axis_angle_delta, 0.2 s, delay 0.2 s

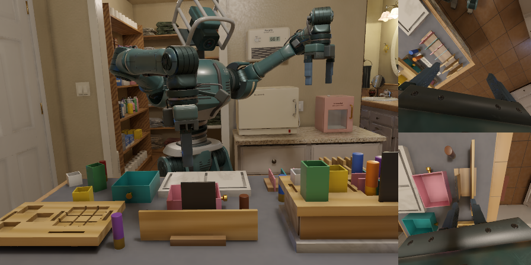R 566 -447 191, 0 2 -100, 87 -49 -1, 28. L 505 149 336, 0 0 -100, 0 100 0, 110. Base. Camera 1087 -787 365, -80 57 -18, 59 81 -4

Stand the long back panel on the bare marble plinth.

right position: 1.9 -2.0 -5.9; rotation: -0.02 -0.01 -1.00 10.8
left position: 0.0 0.0 0.0
